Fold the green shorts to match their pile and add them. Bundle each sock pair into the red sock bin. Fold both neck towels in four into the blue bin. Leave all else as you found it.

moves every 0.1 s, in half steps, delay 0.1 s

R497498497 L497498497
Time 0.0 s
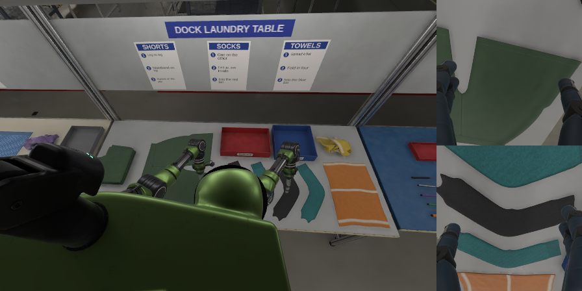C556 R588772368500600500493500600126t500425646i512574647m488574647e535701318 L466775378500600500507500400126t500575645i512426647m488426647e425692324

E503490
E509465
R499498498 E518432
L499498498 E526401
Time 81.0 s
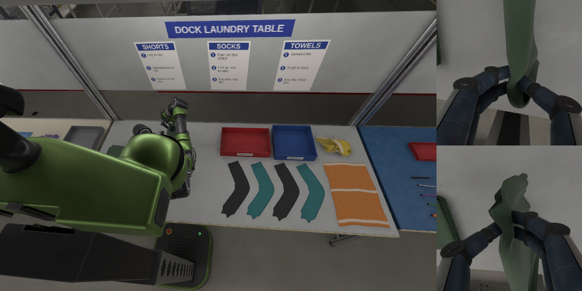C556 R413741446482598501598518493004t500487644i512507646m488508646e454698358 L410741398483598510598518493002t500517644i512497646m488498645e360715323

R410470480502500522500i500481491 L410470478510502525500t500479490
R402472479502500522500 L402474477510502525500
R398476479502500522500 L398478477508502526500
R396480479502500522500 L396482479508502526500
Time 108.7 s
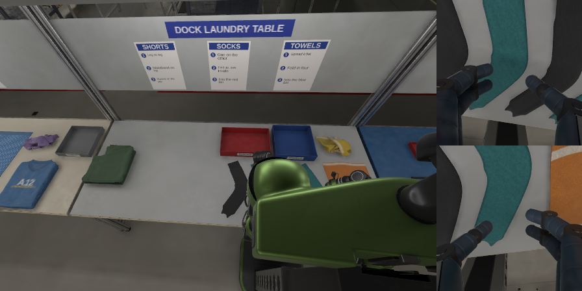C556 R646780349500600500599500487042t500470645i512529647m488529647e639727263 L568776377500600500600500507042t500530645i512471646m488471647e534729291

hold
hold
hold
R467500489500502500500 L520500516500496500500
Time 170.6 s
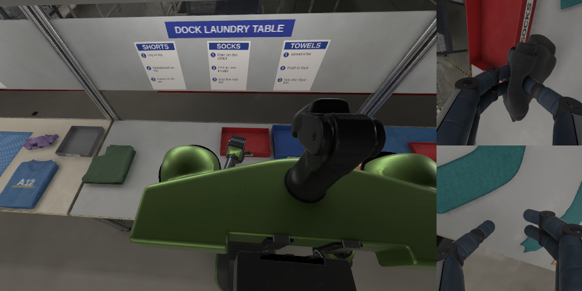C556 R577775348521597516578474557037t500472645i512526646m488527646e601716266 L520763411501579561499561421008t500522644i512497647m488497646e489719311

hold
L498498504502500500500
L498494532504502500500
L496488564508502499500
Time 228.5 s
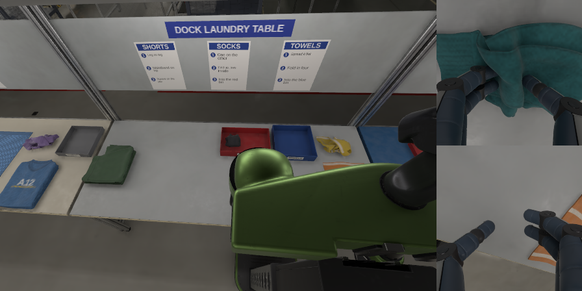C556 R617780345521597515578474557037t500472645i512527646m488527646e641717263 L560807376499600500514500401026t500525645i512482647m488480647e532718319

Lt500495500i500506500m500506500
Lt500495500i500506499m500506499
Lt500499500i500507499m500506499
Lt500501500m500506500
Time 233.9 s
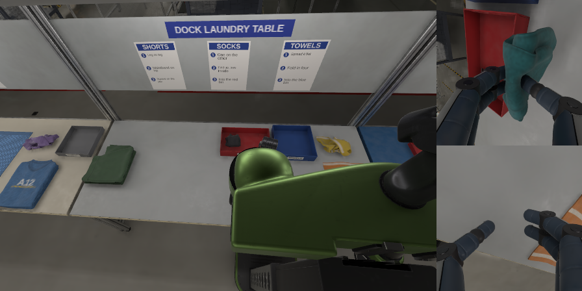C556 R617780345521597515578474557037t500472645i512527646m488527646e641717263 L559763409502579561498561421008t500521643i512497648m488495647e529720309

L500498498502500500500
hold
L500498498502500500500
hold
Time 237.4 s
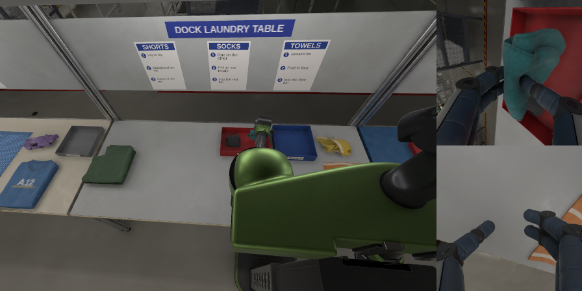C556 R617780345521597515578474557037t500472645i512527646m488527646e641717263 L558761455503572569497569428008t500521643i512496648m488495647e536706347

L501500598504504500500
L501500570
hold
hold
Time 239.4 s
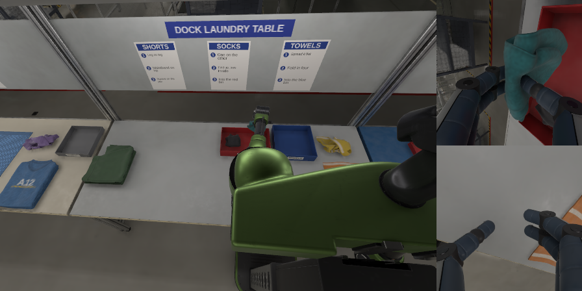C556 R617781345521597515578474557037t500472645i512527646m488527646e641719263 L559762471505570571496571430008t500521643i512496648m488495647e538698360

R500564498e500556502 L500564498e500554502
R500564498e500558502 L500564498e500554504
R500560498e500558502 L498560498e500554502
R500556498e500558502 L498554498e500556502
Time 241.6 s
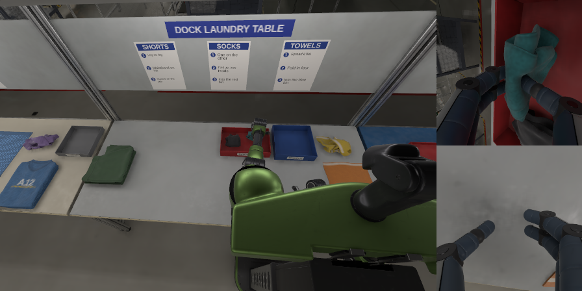C556 R617804345521597515578474557037t500472645i512527646m488527646e641741263 L558789468505574567494567426008t500521643i512496648m488495647e538719360

L498532468486500501500
L498532468488500501500
L498530466488500501500
L498528466488500501500
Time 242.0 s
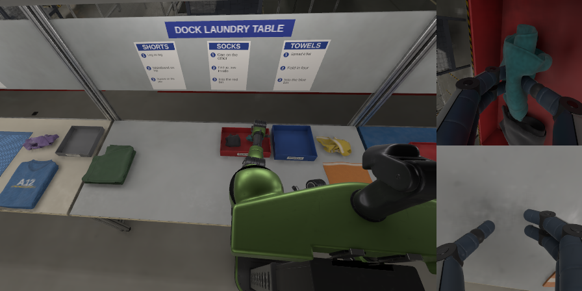C556 R617804345521597515578474557037t500472645i512527646m488527646e641741263 L558795462504580560494560421008t500521643i512497648m488495647e539719361

L497526464490500501500
L498526466490500501500
L498518474
L499508486
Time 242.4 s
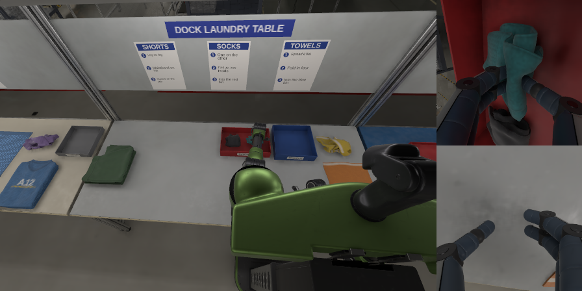C556 R617804345521597515578474557037t500472645i512527646m488527646e641741263 L558800457504583555494556417008t500521643i512497648m488495647e538720359

hold
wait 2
Rt500496500i500504500m500503500 Lt500480493i500518490m500515491
Lt500492498i500500496m500499497
Rm500503500 Lt500506501i500480499m500481500
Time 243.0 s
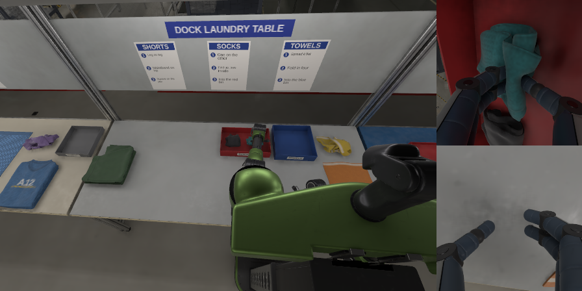C556 R617804345521597515578474557039t500472645i512527646m488527646e641741263 L558801456503584555494555417008t500521644i512497648m488495647e538720359

Lt500512502i500475499m500476500
Lt500514502i500475499m500475500
Li500485500m500485500
Lt500503500i500494500m500495500
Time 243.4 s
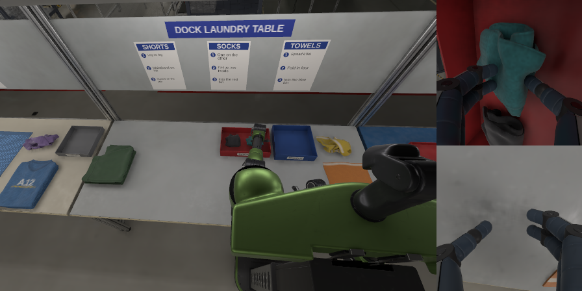C556 R617804345521597515578474557045t500469645i512531646m488530646e641741263 L558801456503584555494555417045t500532645i512471646m488470647e538720359

hold
Lt500499500
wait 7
R502494498500504500500 L499478490498500500500
R506484496498508502500 L498442476496500498500
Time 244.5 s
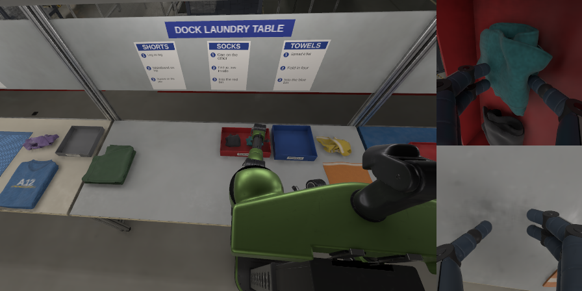C556 R617803345521597515578474557045t500469645i512531646m488530646e641741263 L558800456503584555494555416048t500533645i512468647m488468647e538720359

R510474493496514504500 L497406462496494498500
R511468491496516506500 L499388456500486498500
R511466489496518506500 L503398452500476500500
R511468489496518506500 L510428449500466500500
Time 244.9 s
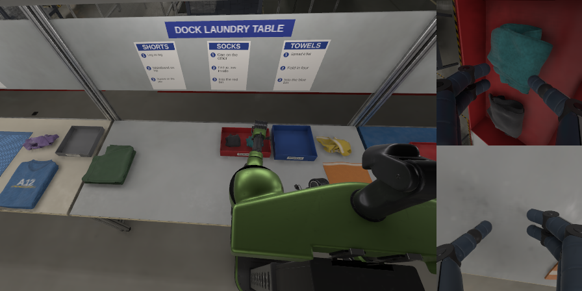C556 R618800344519597512583477552045t500469645i512531646m488530646e640741262 L557787451502584554498554416048t500533645i512468647m488468647e537726353

R511470491496518506500 L516460449496458500500
R511474491496516506500 L520480450492454499500
R511476489496516506500 L525488454490454499500
R509480489496518506500 L527490456490454497500
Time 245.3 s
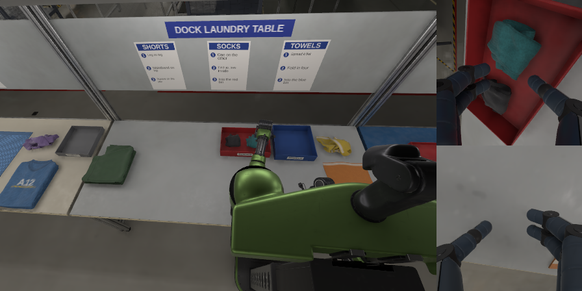C556 R620795342516598508589482543045t500469645i512531646m488530646e638740260 L560779442489586550520551416048t500533645i512468647m488468647e539730346

R507482489496518506500 L529492458488454497500
R507486489496518506500 L529494460488454495500
R505490488496518506500 L529496460487456493500
R507492487498518506500 L529496460487456493500
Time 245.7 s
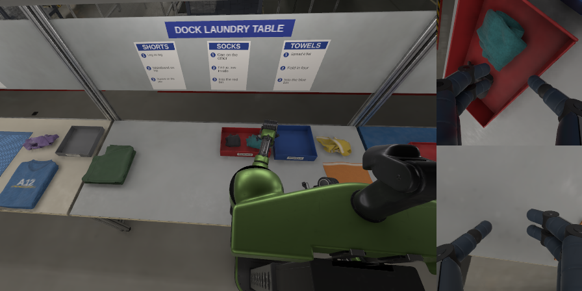C556 R622792341513599505593486534045t500469645i512531646m488530646e636740258 L565779435479589540542545421048t500533645i512468647m488468647e541729346

R505492488498518506500 L529496460487456493500
R505494488498518506500 L531498458487456491500
R505494488498518506500 L531500458489456489500
R505494488498518506500 L533502457489456487500
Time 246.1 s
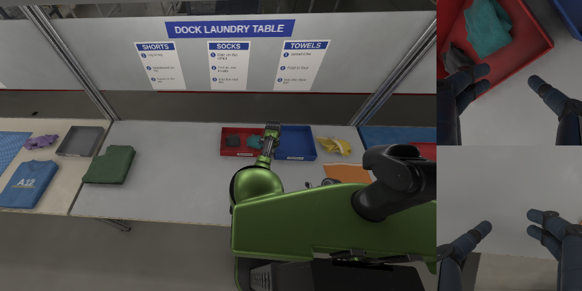C556 R622791339510599502597490524045t500469645i512531646m488530646e635739255 L570778428474593528562538432048t500533645i512468647m488468647e542730345

R505494486498518506500 L531502458489456487500
R505494486500518506500 L533504457489456485500
R503496486500518506500 L533506457489456483500
R503496486500518506500 L533508457489458481500
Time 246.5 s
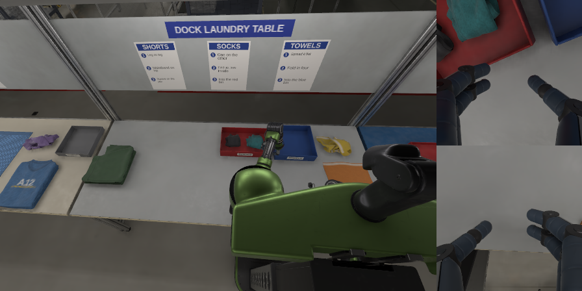C556 R623790337506600501599494514045t500469645i512531646m488530646e632738252 L575779422476596515580528448048t500533645i512468647m488468647e542731342

R503496486498518504500 L533508457489458481500
R503496484500518504500 L535510457491458481500
R501496486500518504500 L537512459492458478500
R501498484500518506500 L537514457494460476500
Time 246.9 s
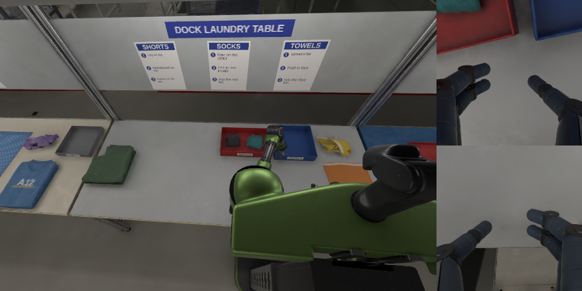C556 R624790335504600500600496504045t500469645i512531646m488530646e630736249 L581781415484599505593516467048t500533645i512468647m488468647e541734338

R501498484500518506500 L537514457494460474500
R501498484500518506500 L537516457494460474500
R499498486500514504500 L530514466496468478500
L518508479499480486500
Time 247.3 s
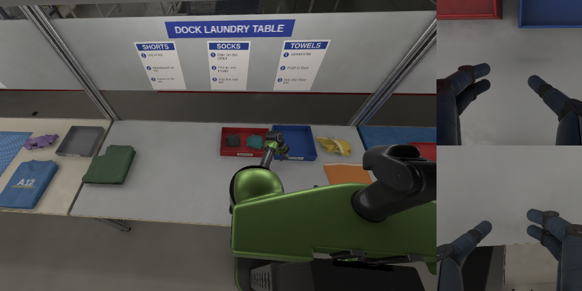C556 R624790332500600500600500494045t500469645i512531646m488530646e627734246 L587784408497600500599503488048t500533645i512468647m488468647e538737331

R500500494500504500500 L507504489
hold
L500500498
hold
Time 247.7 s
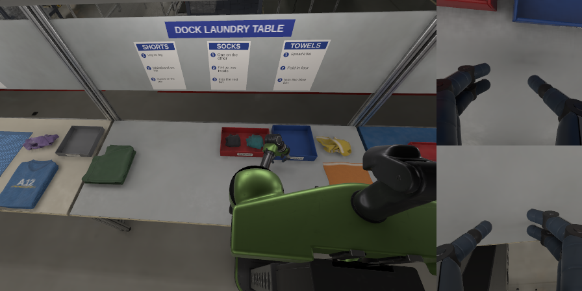C556 R624790332500600500600500492045t500469645i512531646m488530646e627734245 L588785407500600500600500492048t500533645i512468647m488468647e538738329

hold
B500495500
B500485500
B500474500
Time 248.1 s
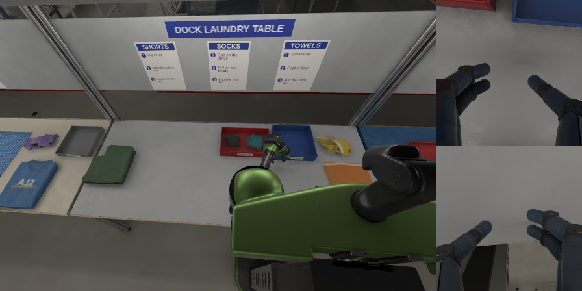C556 R625790332501600500600499492045t500469645i512531646m488530646e630734245 L590784407501600500600499492048t500533645i512468647m488468647e540738329

B501464500
B501454500
B501446500
B501441500
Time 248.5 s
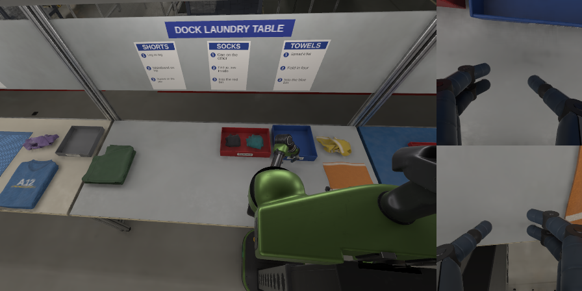C556 R644790331500600500600500492045t500469645i512531646m488530646e647734244 L609784406500600500600500492048t500533645i512468647m488468647e558738328

B501437500
B501435500
B501434500
B501436500
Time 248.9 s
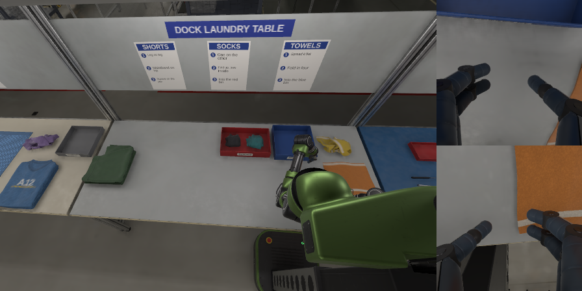C556 R671790329500600500600500492045t500469645i512531646m488530646e675734242 L636784404500600500600500492048t500533645i512468647m488468647e585738326

B500439500
B500444500
B501451500
B501459500
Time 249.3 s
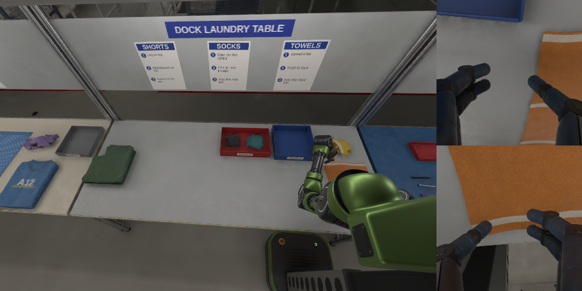C556 R696790327500600500600500492045t500469645i512531646m488530646e699734241 L660784402500600500600500492048t500533645i512468647m488468647e609738325

B500469500
B500479500
hold
hold
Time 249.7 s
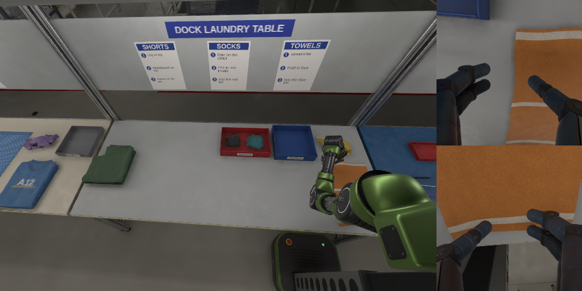C556 R705790327500600500600500492045t500469645i512531646m488530646e708734240 L670784402500600500600500492048t500533645i512468647m488468647e618738324

hold
hold
hold
hold
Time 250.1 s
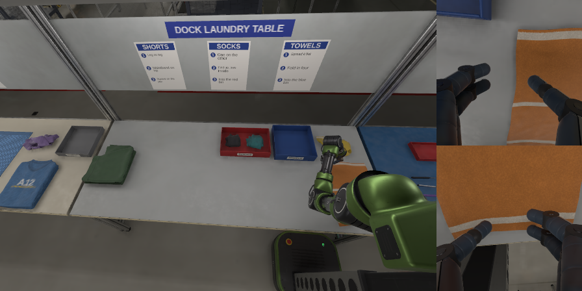C556 R704790327500600500600500492045t500469645i512531646m488530646e708734240 L668784402501600500600499492048t500533645i512468647m488468647e618738324

hold
hold
hold
hold
